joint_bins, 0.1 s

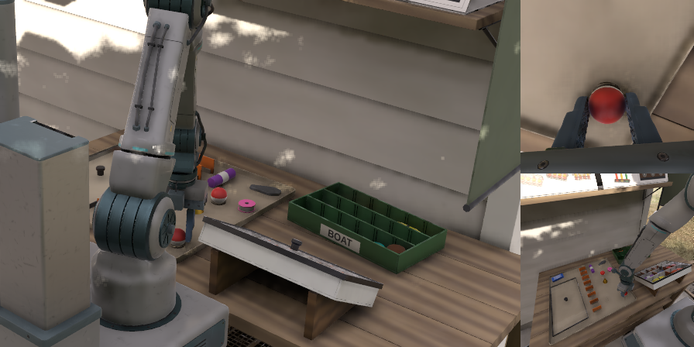R joints -19 22 9 138 -9 21 7, 355 153 30, 0 0 -100, 48 -88 0, 36. Torso joints 477. Base. Camera -867 -868 895, 76 51 -41, 58 -81 7

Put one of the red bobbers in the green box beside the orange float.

130 124 130 128 130 133 127 74 128 128 128 128
